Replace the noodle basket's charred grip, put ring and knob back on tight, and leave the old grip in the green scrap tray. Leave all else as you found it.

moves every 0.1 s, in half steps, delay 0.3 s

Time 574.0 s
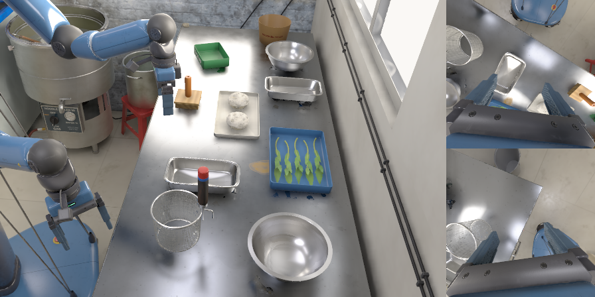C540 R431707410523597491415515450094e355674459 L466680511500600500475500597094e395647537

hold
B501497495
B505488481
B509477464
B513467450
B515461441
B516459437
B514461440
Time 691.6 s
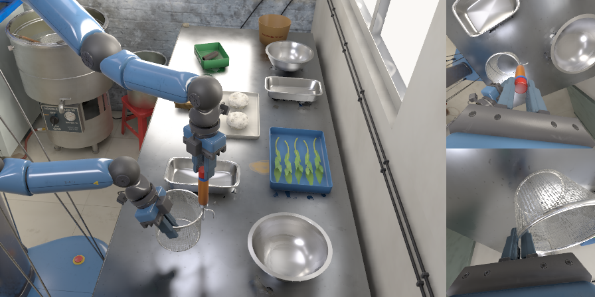C540 R479729431549587493522495597010e371674428 L497685444500600500552500415026e431629490

L500502500500598500510
L500502500500558500508
L500502500500508500500
L500502500500454500500
L500498500500414500500
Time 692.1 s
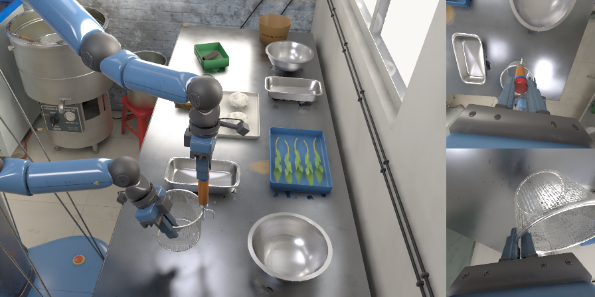C540 R479729431549587493522495597010e371674428 L497685444500600500469500405027e431629490

L500498500500396500500
L500500502500394500500
L500500502500394500500
L500498500500394500500
L500498500500394500500
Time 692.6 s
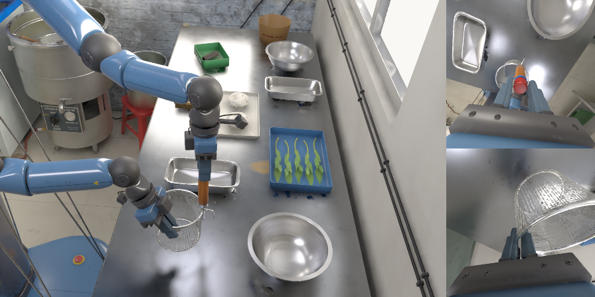C540 R479729431549587493522495597010e371674428 L497686444500600500532500405034e431629490

L500500500500394500500
L500500500500394500500
L500500500500394500500
L500500500500394500500
L500498500500394500500
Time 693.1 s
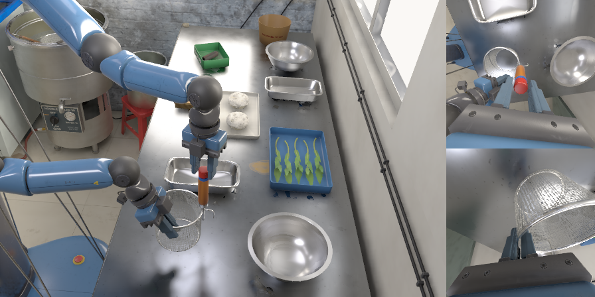C540 R479729431549587493522495597010e371674428 L497686444500600500598500478034e431630490

L500498500500394500500
L500500500500394500500
L500500500500394500500
L500498500500394500500
L500500500500394500500
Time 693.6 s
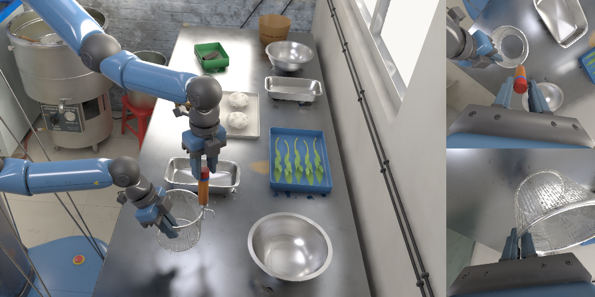C540 R479729431549587493522495597010e371674428 L497686444500600500562500578034e431630490

L500500500500394500500
L500500500500394500500
L500500500498394500500
L500500500498396500500
L500500502500394500500
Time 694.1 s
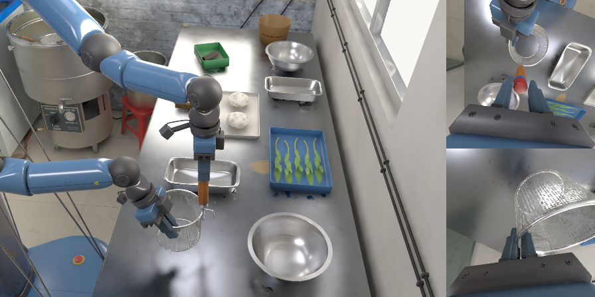C540 R479729431549587493522495597010e371674428 L497686444500600500466500594034e431629490

L500498500500394500500
L500498500500394500500
L500500500500394500500
L500500500500394500500
L500500500500394500500
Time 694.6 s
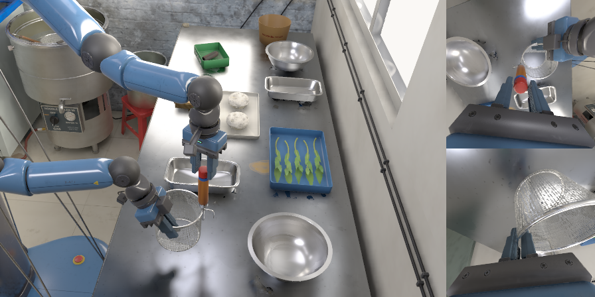C540 R479729431549587493522495597010e371674428 L497685444500600500402500521034e431629490

L500500500500402500466
L500500500500436500500
L500500500500474500500
hold
hold
